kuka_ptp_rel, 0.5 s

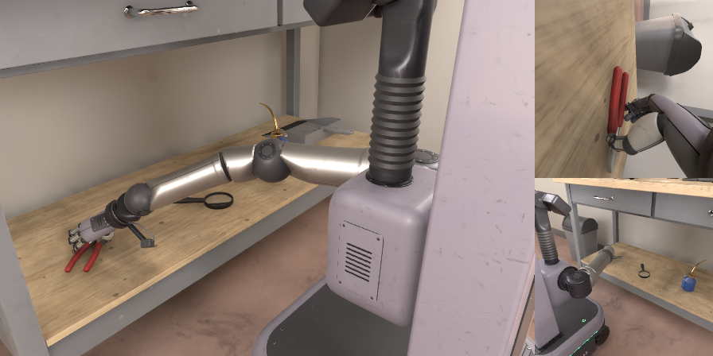R joints 94 -15 51 38 -92 -20 -8, 681 181 16, 62 -18 -76, 34 94 5, 44, tips 14 19 104, 17 83 106, 3 69 104, -11 75 102. Torso joints 114. Camera -202 554 592, 60 -67 -43, -75 -66 -2

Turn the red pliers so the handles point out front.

PTP_REL {A1 0.10, A2 0.04, A3 0.06, A4 0.05, A5 0.11, A6 -0.05, A7 -0.12}
GRIP(29.1)
SET_thumb({thumb_x -2.1, thumb_y -15.1, thumb_z 3.9})
SET_index({index_x 0.8, index_y 7.6, index_z -1.9})
SET_middle({middle_x 0.5, middle_y 1.6, middle_z 0.5})
SET_ring({ring_x -0.1, ring_y -5.6, ring_z 0.4})
